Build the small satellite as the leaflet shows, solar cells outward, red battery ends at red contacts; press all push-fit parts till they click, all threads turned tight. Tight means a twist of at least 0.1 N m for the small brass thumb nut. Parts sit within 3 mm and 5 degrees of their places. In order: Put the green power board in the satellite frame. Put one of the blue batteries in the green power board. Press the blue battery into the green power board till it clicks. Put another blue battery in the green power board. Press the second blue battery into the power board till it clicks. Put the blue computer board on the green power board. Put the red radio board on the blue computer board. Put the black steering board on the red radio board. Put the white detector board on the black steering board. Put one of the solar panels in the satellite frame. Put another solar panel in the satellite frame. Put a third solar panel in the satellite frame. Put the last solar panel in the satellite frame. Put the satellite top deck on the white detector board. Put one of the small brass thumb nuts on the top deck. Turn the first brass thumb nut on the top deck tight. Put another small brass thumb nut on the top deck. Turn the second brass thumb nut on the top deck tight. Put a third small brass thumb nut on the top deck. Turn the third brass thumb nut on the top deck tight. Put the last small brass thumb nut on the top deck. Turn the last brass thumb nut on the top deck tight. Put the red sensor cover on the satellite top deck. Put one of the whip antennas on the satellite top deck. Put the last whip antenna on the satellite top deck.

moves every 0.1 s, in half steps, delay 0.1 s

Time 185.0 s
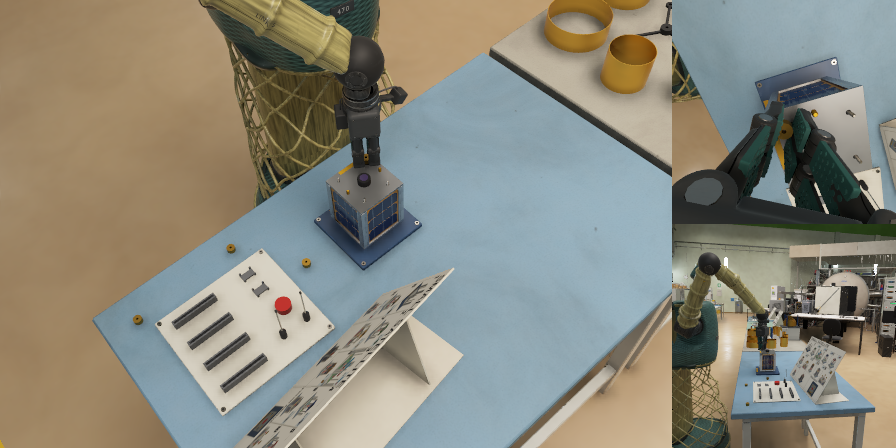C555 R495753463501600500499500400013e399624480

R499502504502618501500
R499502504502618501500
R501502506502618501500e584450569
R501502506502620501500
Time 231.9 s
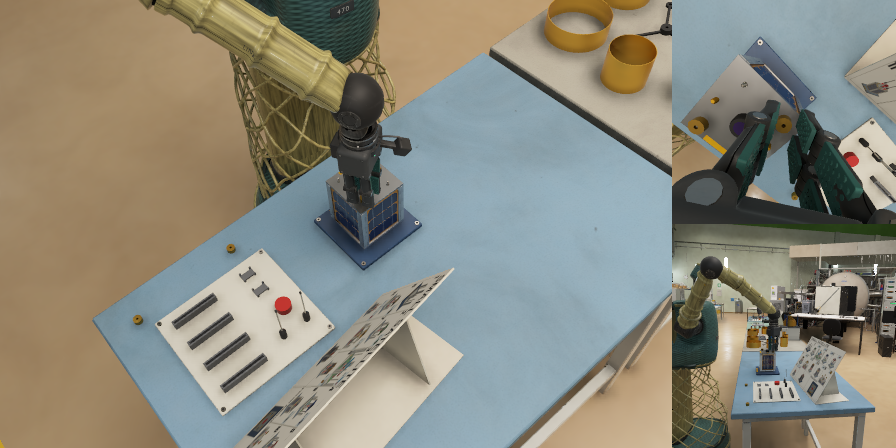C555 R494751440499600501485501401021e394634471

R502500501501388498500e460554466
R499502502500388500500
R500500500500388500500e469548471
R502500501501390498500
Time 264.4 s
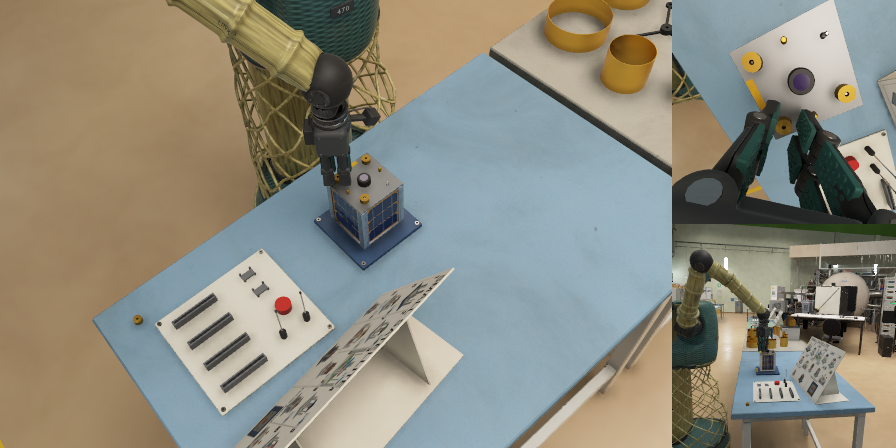C555 R482751452500600501508501400021e389624483

R500500500501384498500
R500502500498386499500e456560465
R502500501498390499500
R501500503500392500500
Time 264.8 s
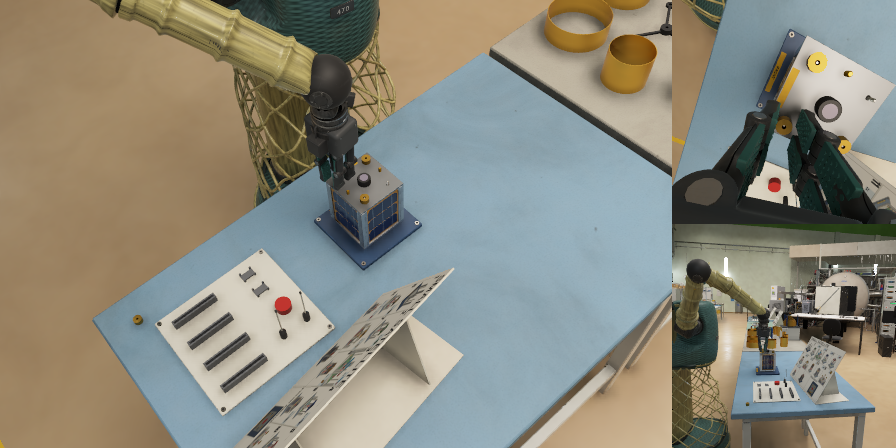C555 R482751452500600501587500451021e376640473

R502500501501392498500e472550474
R502500501501392498500
R500502500500400500500e479544478
R502508501500438500500
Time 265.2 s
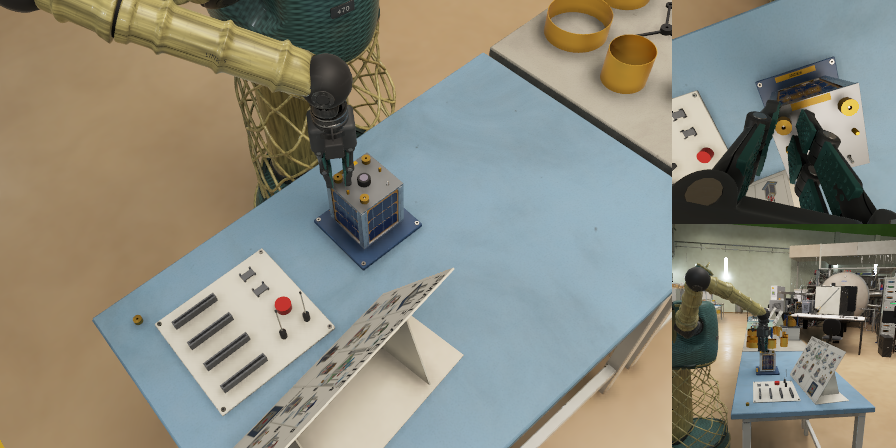C555 R482751452500600501596500529021e371650468

R503514502500478500479
R502512501
hold
hold
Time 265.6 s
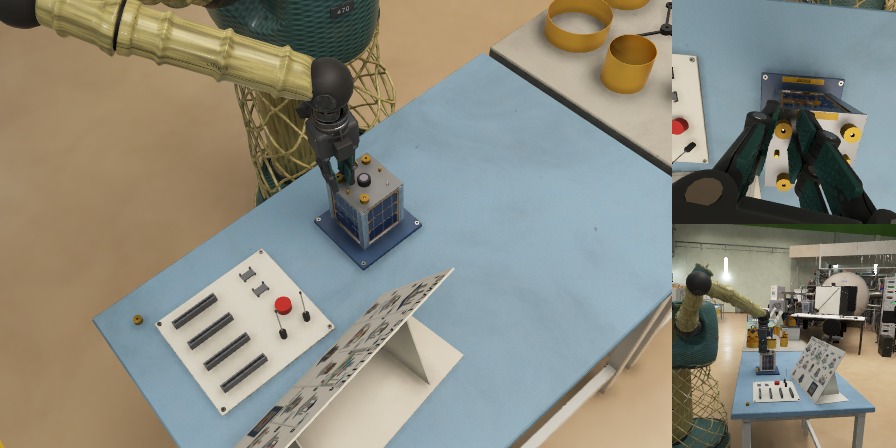C555 R482754452500600501589500546021e371651467

hold
hold
R502500501500508500500
R502500501500544500500
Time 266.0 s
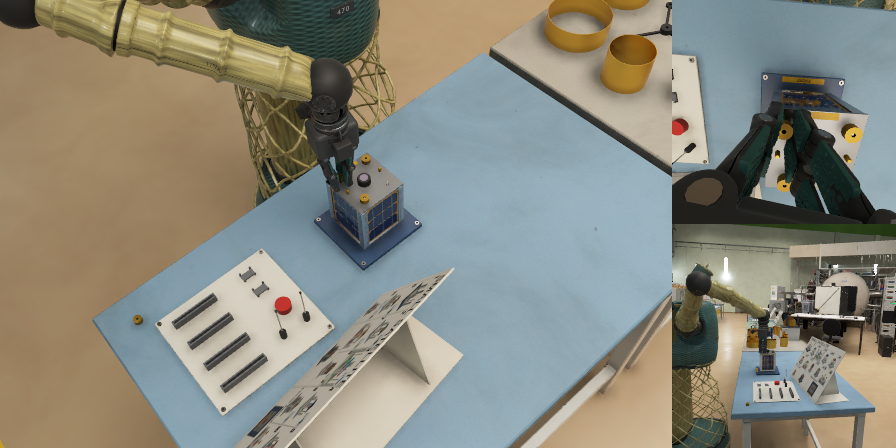C555 R482754452500600501589500546013e371651467

R502500501500584500500
R502500501500604500500e519462518
R502500501500606500500
R502500501502608501500e527454524
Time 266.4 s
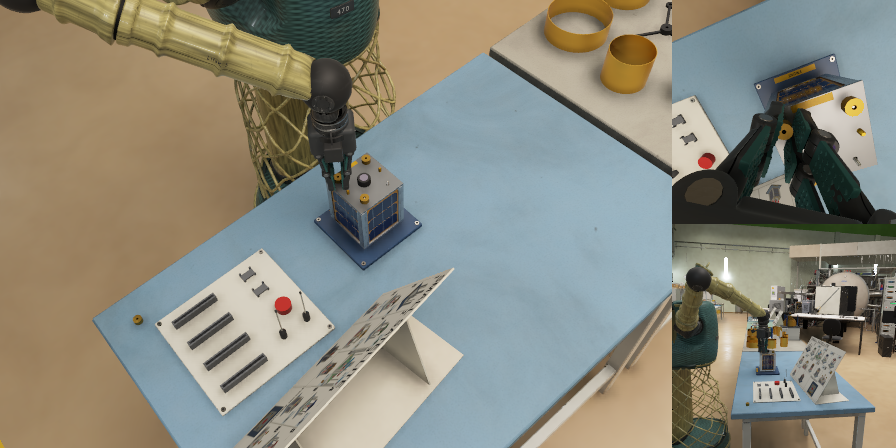C555 R482754452500600501599500485013e375643471

R502500501501610503500
R502500501501612503500e539446529
R502500501501612503500
R500500500501614503500e550442537
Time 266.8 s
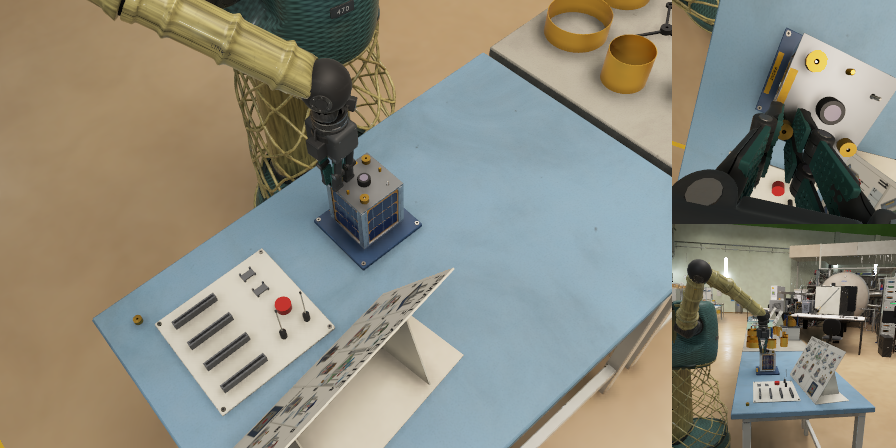C555 R482754452501600501564501423013e380635476

R502500501501616503500
R502500501501616503500
R502500501501616503500e573438550
R502500501501618503500
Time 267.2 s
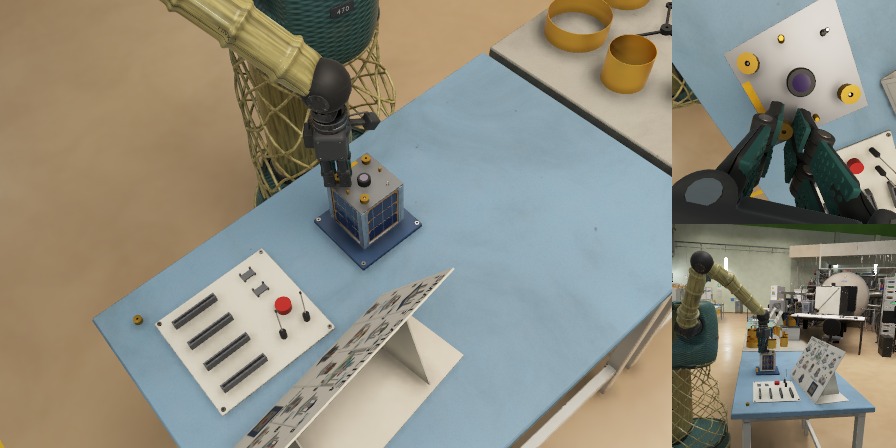C555 R481754452501600501484501401013e392622485

R500500500501618503500e585444553
R502500501501618503500
R500500500501618503500
R500500500501618503500e595462555
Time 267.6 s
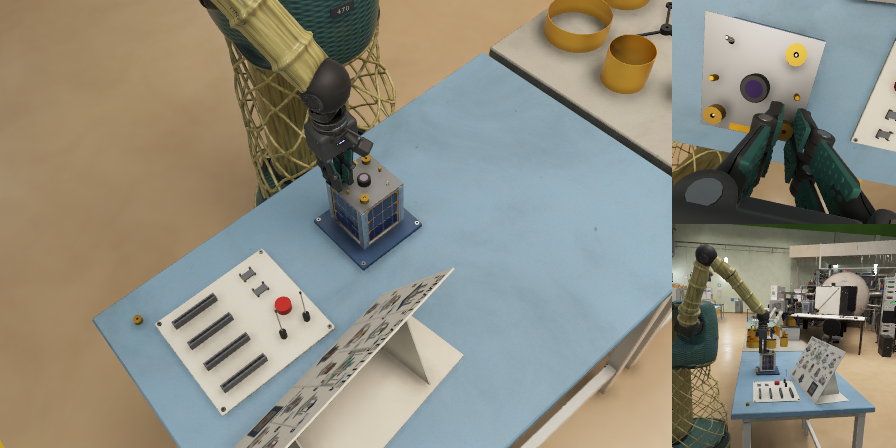C555 R481754452501600501408502461013e415607499

R500500500501616503500
R500500500501616503500
R500500500501618506500e601480554
R502500501501618506500
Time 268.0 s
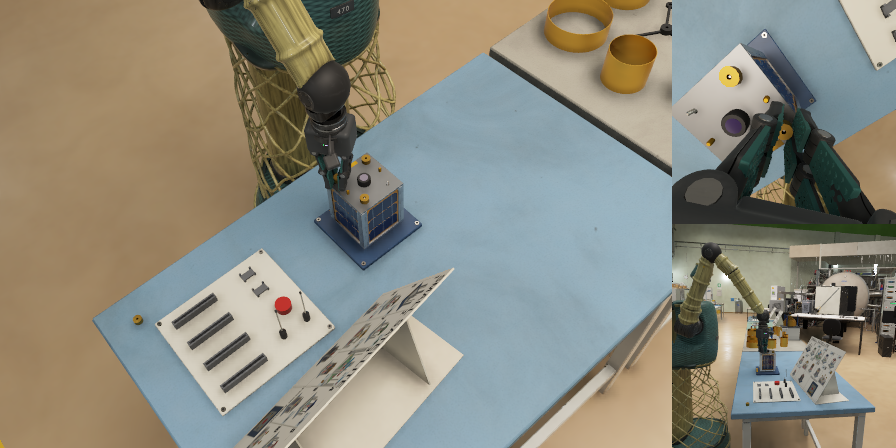C555 R481754452502600501407501536013e429603508

R500500500501616503500
R500500500501616503500
R500500500499616504500e602504550
R500500500499594504500
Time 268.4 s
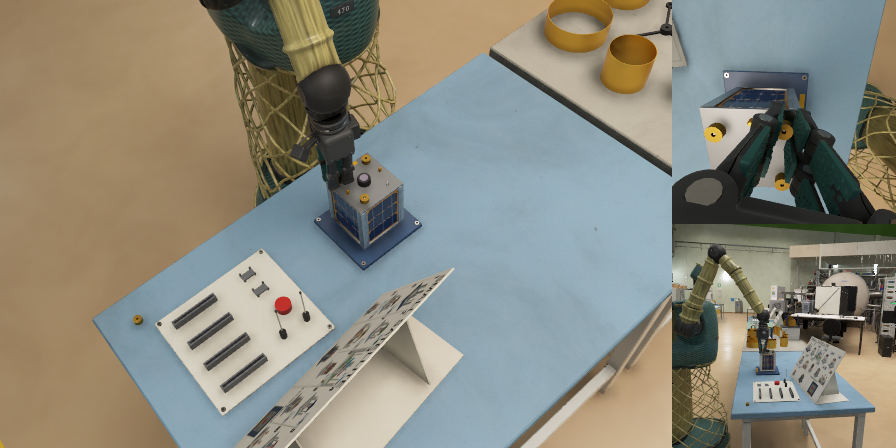C555 R481754452501600502469499595013e449601519

R500500500501548503500
R500500500499514502500
hold
hold
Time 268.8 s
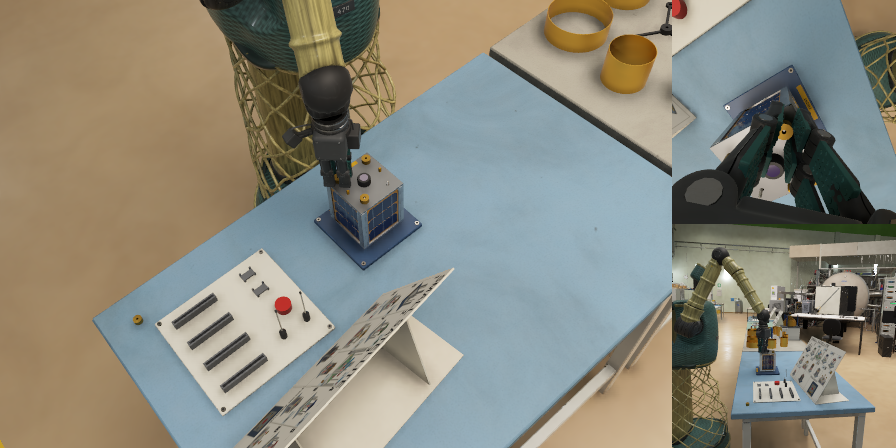C555 R481754452500600501512499599013e460602524

R500492500500498500510
R500484500500490500508
R500484500500450500500
R501494503500408500500
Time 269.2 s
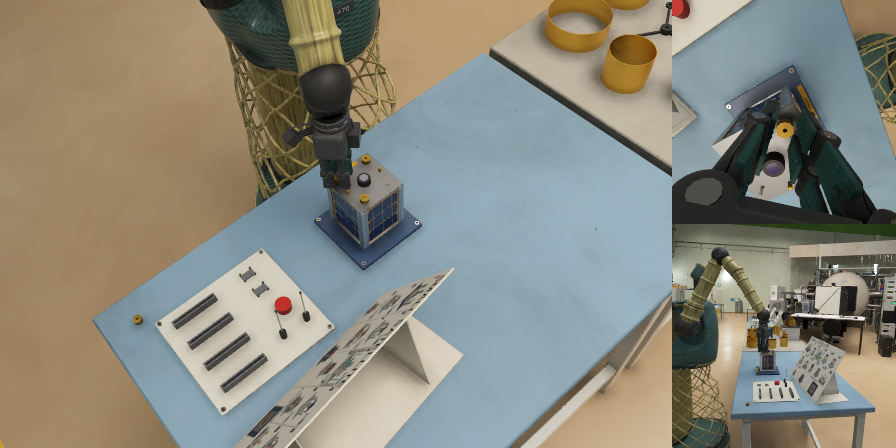C555 R482752452500600501509499600023e459601525

R500502500500386500500e406496453
R498502499501382498500
R500498500501382498500
R502498501498384499500
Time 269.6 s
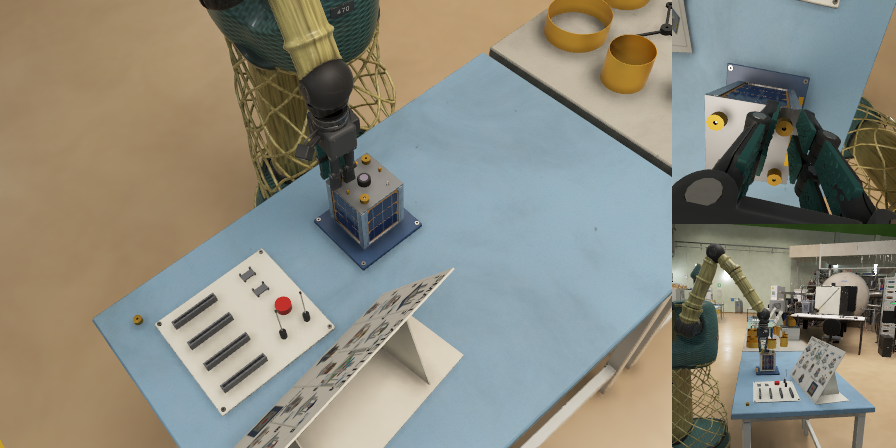C555 R481752452500600502429499570021e436601513

R502500501498384499500e406518446
R502500501501382498500
R498500499501382498500
R498500499500384500500e407540444
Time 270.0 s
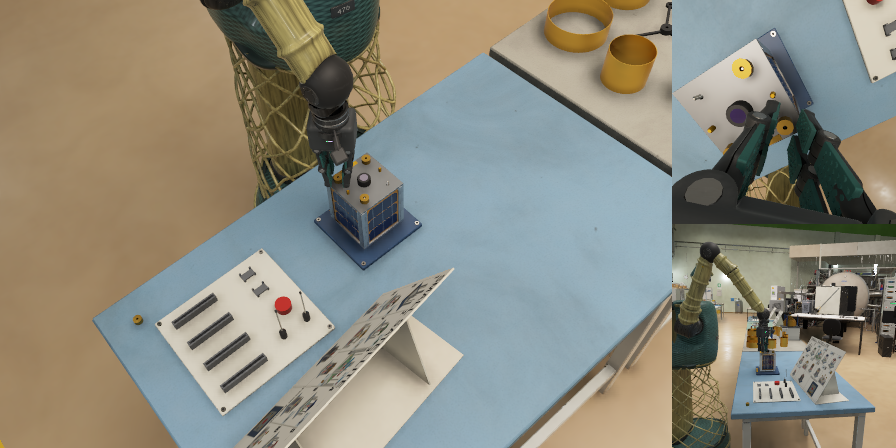C555 R482751452500600501401500489021e415606501

R502500501500384500500
R502500501501384498500
R500500500501384498500e416556443
R500500500499384497500
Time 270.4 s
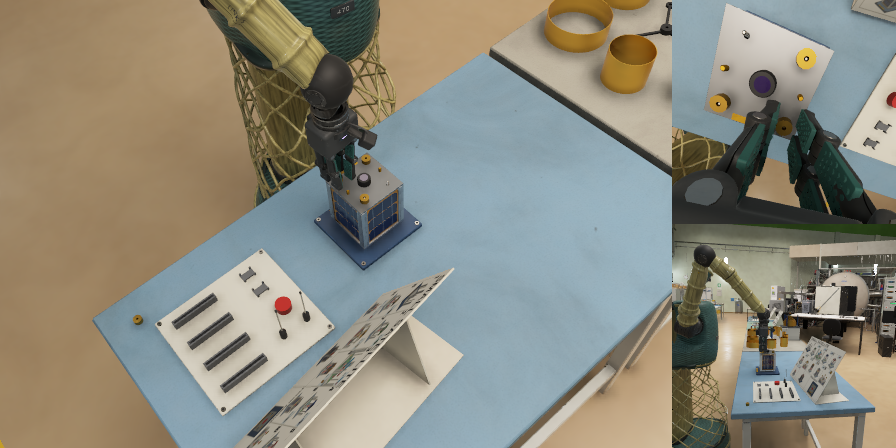C555 R482751452500600502445501416021e397617489

R502500501498382499500e428564449
R502502504500382500500
R501500503500386500500
R500500500501388498500e451560462
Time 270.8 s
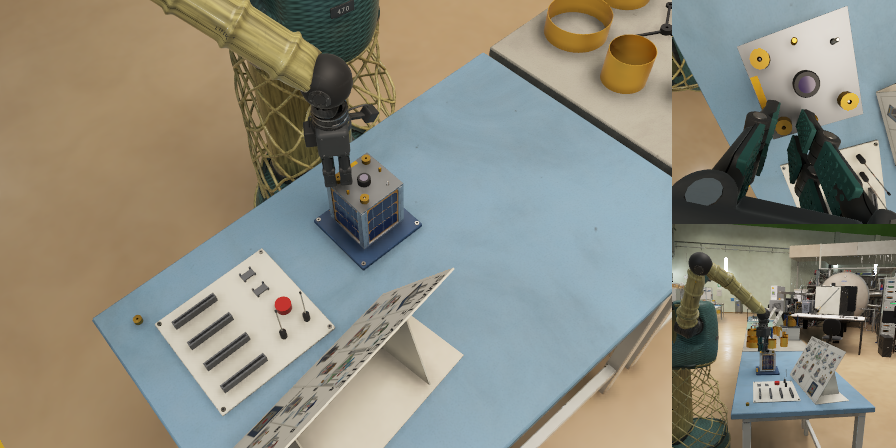C555 R482751452500600501530501405021e383630479

R502500501501388498500
R502500501499388497500e462558467
R502500501498390499500
R499500502500392500500e472550474
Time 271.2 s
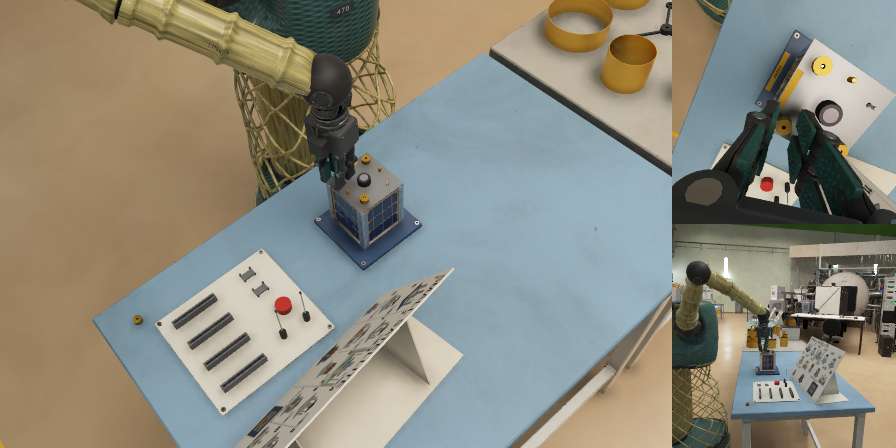C555 R482751452500600501586501449021e376640473

R502500501500394500500
R502502501501394498500
R502504501501412498500e482538483
R502510501500454500500
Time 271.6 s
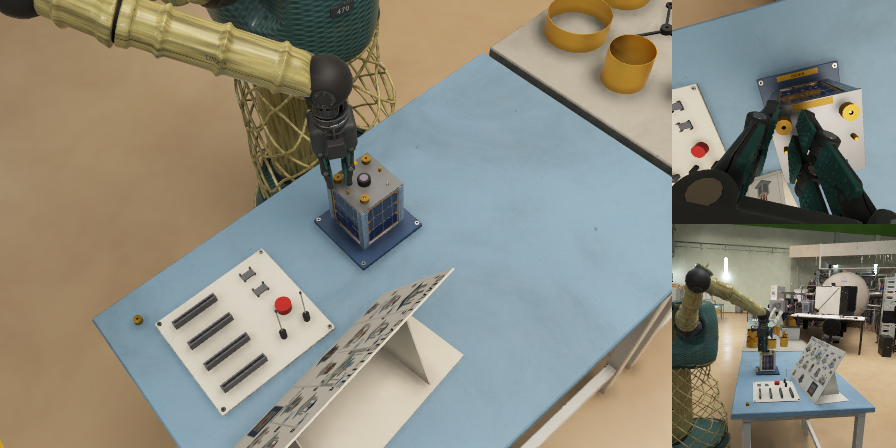C555 R482752452500600501594500535021e370651467

R500514500500488500479
R502508501
hold
hold
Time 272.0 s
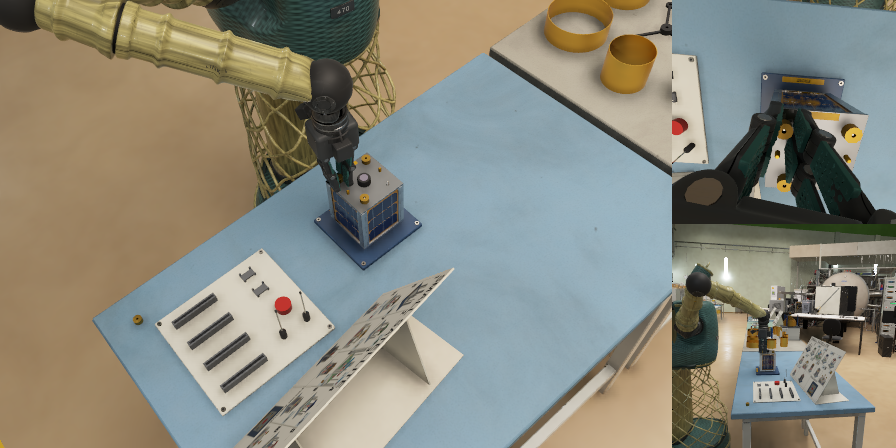C555 R482754452500600501589499546014e370652466

R502500501500520500500
R502500501500562500500
R502500501499596502500e516466516
R502500501499606502500
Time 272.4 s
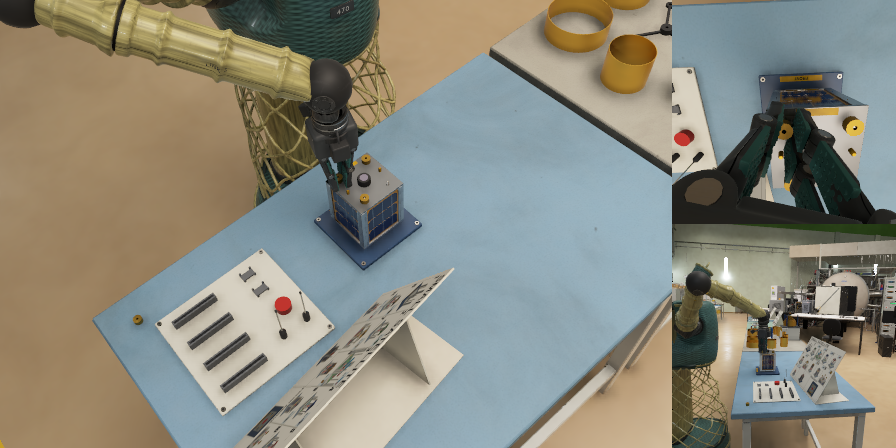C555 R482754452500600501599499517013e372648468

R502500501502608501500
R502500501502610501500e530452523
R502500501501610503500
R502500501501612503500e539446529
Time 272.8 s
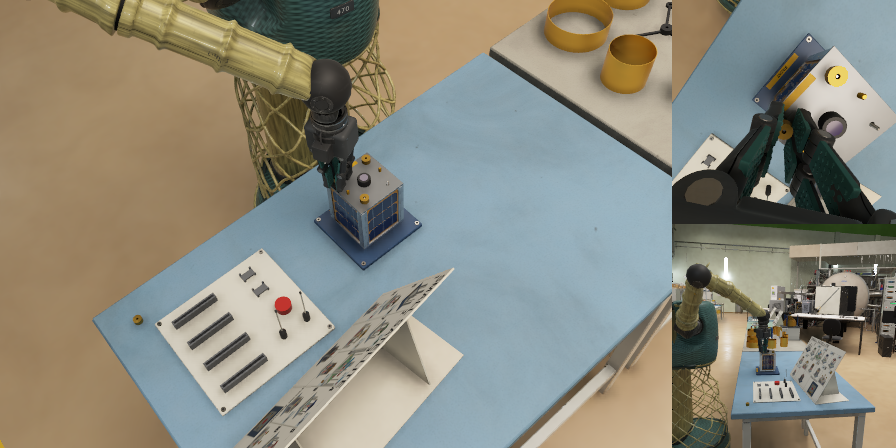C555 R482754452501600501580500440013e378638474

R502500501501612503500
R502500501501614503500e550440537
R502500501501616503500
R502500501501618503500e566438545
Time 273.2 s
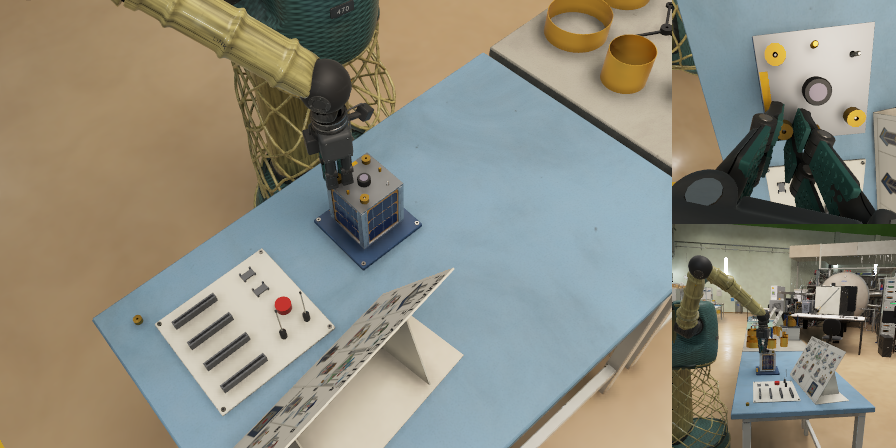C555 R482754452501600501519501402013e385629479

R502500501501618503500
R502500501501618503500e579440551
R502500501501618503500
R500500500501616503500
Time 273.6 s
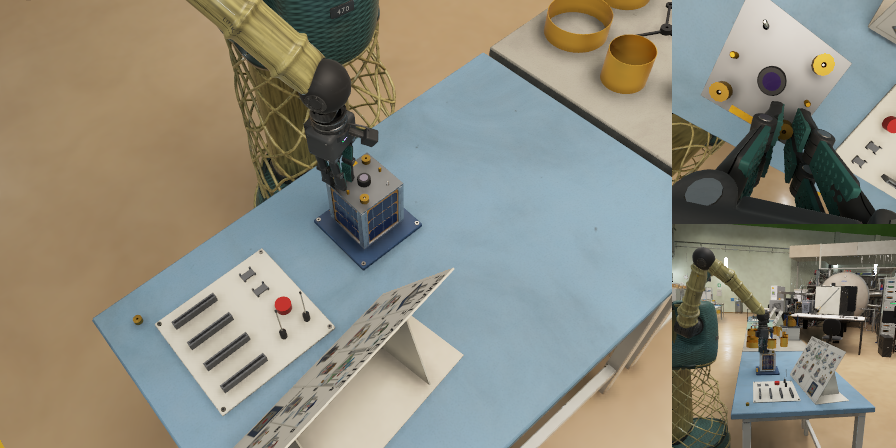C555 R481754452501600501436502424013e400616490

R500500500501616503500e595454555
R500500500501618503500
R500500500501618503500e598468555
R502500501501618506500
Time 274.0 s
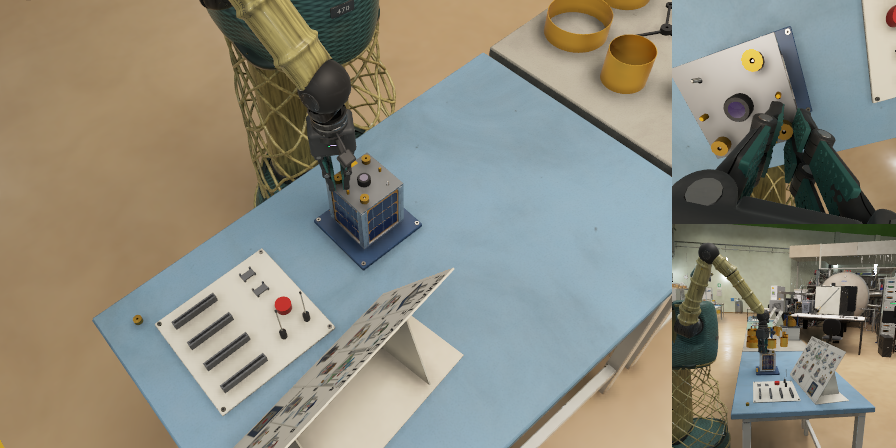C555 R481754452501600501400501501013e419606502

R500500500501616506500
R500500500499616504500e598486552
R500500500501618503500
R500500500501618503500
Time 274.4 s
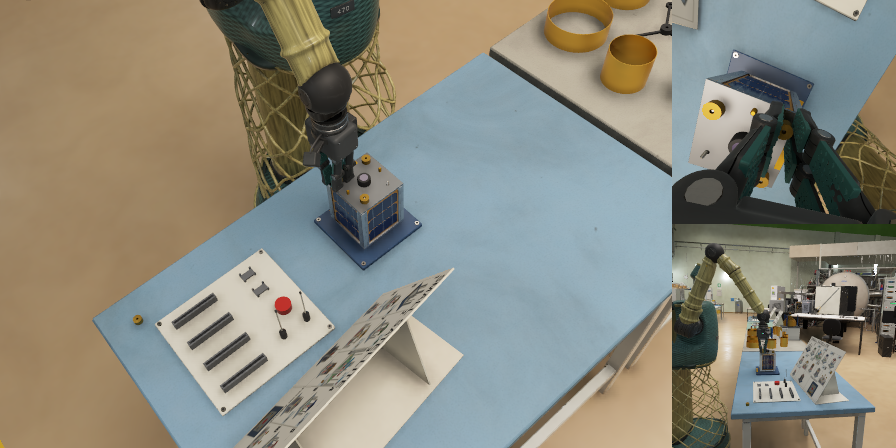C555 R481754452501600502438499578013e439601513

R500500500499614504500
R500500500499576504500
R500500500499530502500
hold
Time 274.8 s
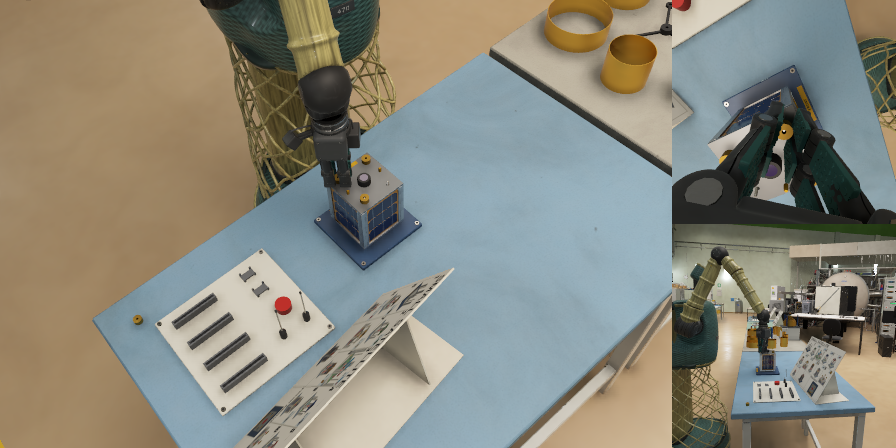C555 R481754452500600501510499600013e457602522

hold
R500492500499498502510e492498504
R500484500500490500508e484494506
R500484500500450500500e455490488
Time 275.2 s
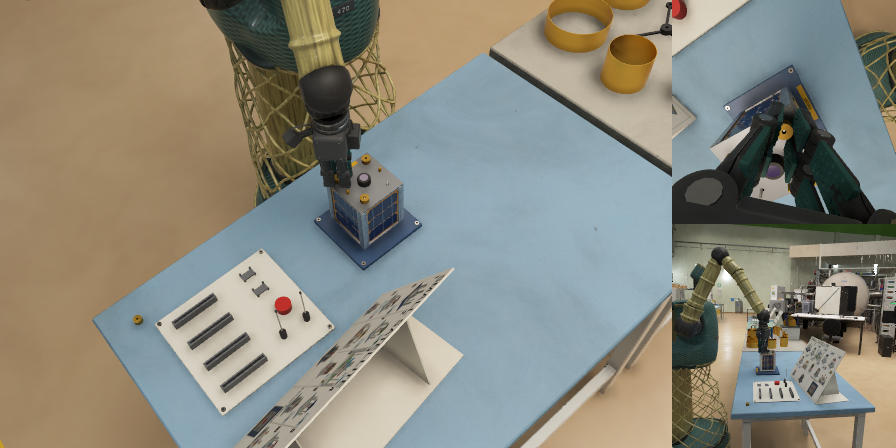C555 R482753452500600501512499599018e457601524

R501494503500406500500
R500500500501386498500
R498502499501382498500
R500500500498382499500e401510447
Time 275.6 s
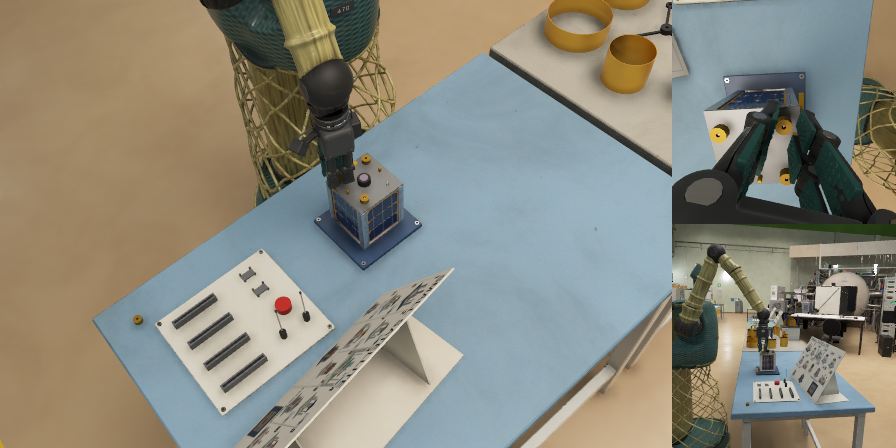C555 R481752452500600502446499584021e439601515

R502498501498382499500
R502498501501384498500
R500500500501384498500e406530443
R500502500500382500500
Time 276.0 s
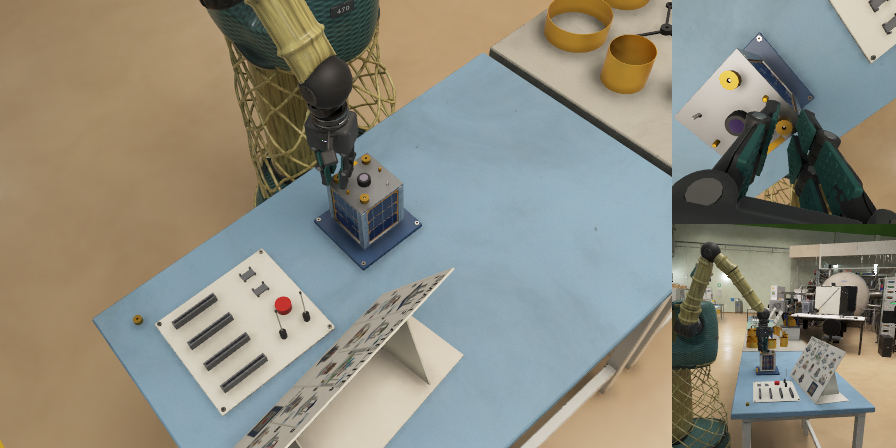C555 R481751452500600501401500512021e418605503

R501500503500382500500e407544441
R502500501501384498500
R500500500499384497500
R500500500498384499500e419558445
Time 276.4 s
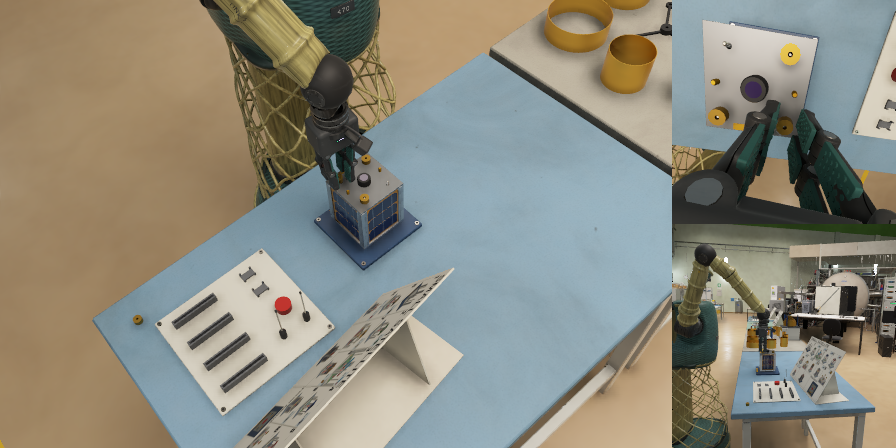C555 R482752452500600501421501439021e403613493

R502500501500384500500
R502500501500382500500
R502500501501382498500e438566456
R501500503501386498500
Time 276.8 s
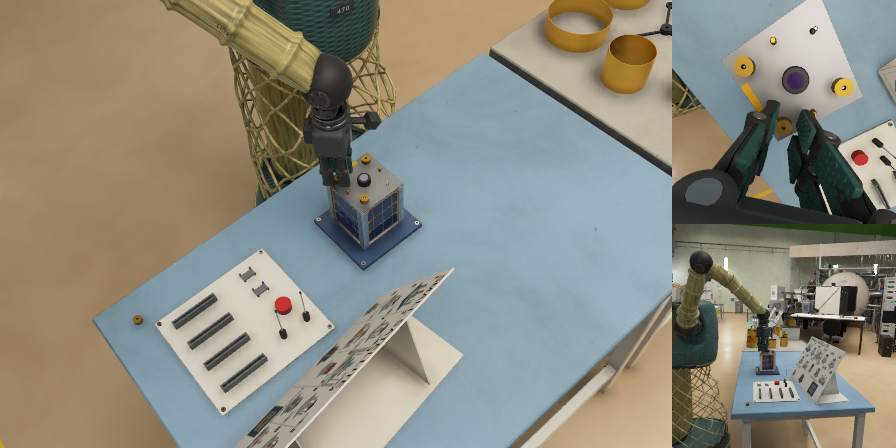C555 R482752452500600501497501400021e388625482

R500500500500388500500e453560463
R502500501498388499500
R502502501501388498500
R501500503500390500500e469552471
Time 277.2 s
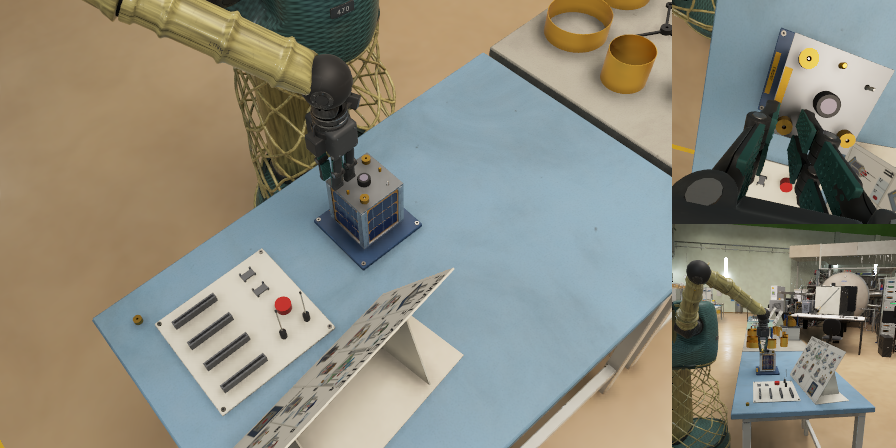C555 R482752452500600501574501432021e377638474

R500500500500392500500
R500500500501394498500
R502500501501394498500e479542481
R502504501498412499500
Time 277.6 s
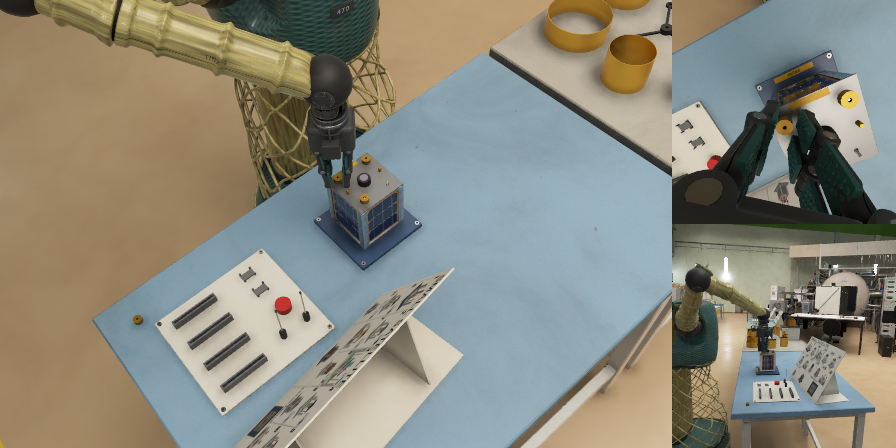C555 R482752452500600501600500507021e372648469

R502512501500454500500
R502514501500488500479
hold
hold
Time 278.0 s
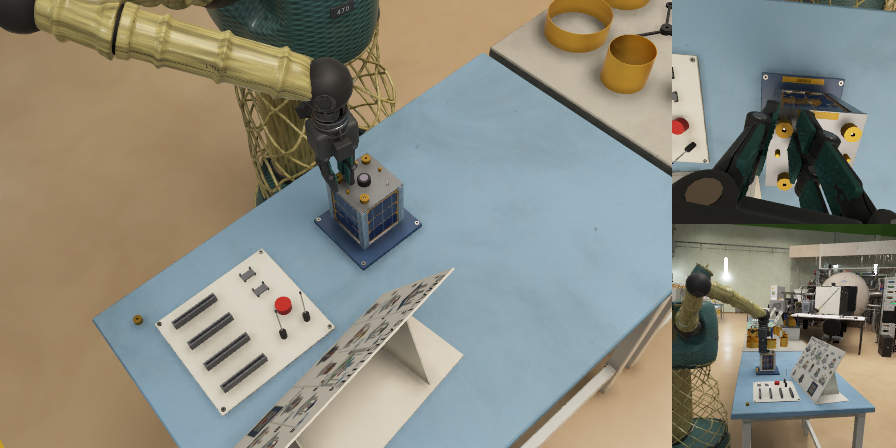C555 R482754452500600501589500546014e370653466

hold
R502500501500520500500
R502500501500562500500e507482507
R502500501500594500500
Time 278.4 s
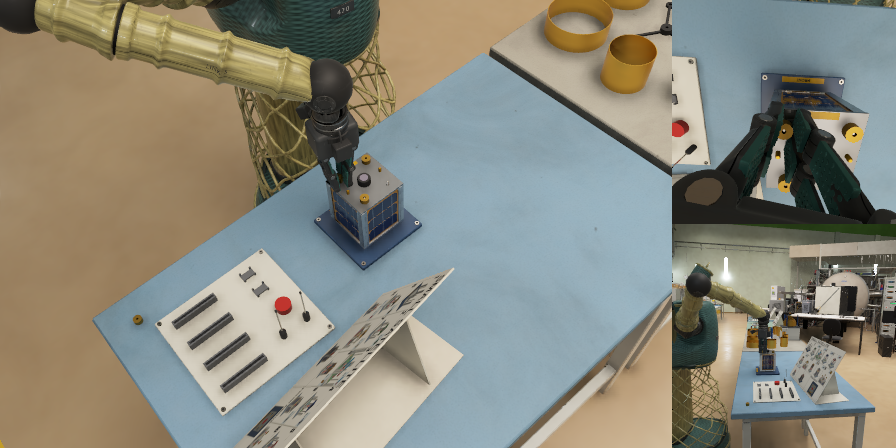C555 R482754452500600501591500541013e371652466

R500500500500606500500
R502500501502608501500e523458520
R502500501501610503500
R502500501501610503500e532452524
